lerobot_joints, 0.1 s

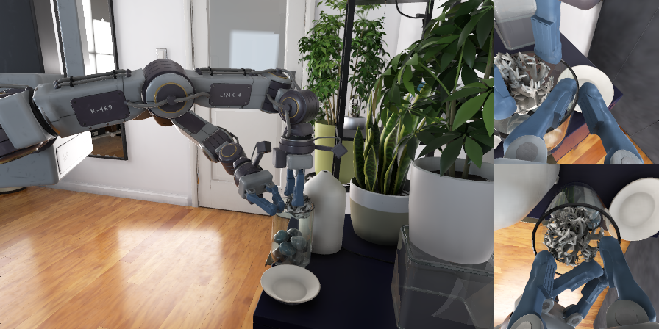R joints 109 -2 21 30 64 -69 131, 536 -224 795, 0 0 -100, -9 -100 0, 42. L joints 95 -19 42 48 -17 -7 -62, 494 -230 773, 31 -88 -36, -95 -29 -11, 2. Torso joints 273. Base. Camera 301 -777 1023, 23 94 -27, 97 -23 1
{"right_j1.pos": 108.9, "right_j2.pos": -1.7, "right_j3.pos": 20.9, "right_j4.pos": 29.7, "right_j5.pos": 64.2, "right_j6.pos": -68.7, "right_j7.pos": 131.1, "right_grip.pos": 58, "left_j1.pos": 94.9, "left_j2.pos": -18.7, "left_j3.pos": 42.1, "left_j4.pos": 48.0, "left_j5.pos": -17.4, "left_j6.pos": -6.8, "left_j7.pos": -62.2, "left_grip.pos": 3, "t1.pos": 273.3, "forward.pos": 0.0, "left.pos": 0.0, "turn_left.pos": 0.0}

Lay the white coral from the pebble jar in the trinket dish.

{"right_j1.pos": 113.0, "right_j2.pos": -3.1, "right_j3.pos": 14.4, "right_j4.pos": 30.5, "right_j5.pos": 60.7, "right_j6.pos": -76.2, "right_j7.pos": 133.6, "right_grip.pos": 45, "left_j1.pos": 94.9, "left_j2.pos": -18.7, "left_j3.pos": 42.0, "left_j4.pos": 48.1, "left_j5.pos": -17.3, "left_j6.pos": -6.7, "left_j7.pos": -62.3, "left_grip.pos": 1, "t1.pos": 273.3, "forward.pos": 0.0, "left.pos": 0.0, "turn_left.pos": 0.0}
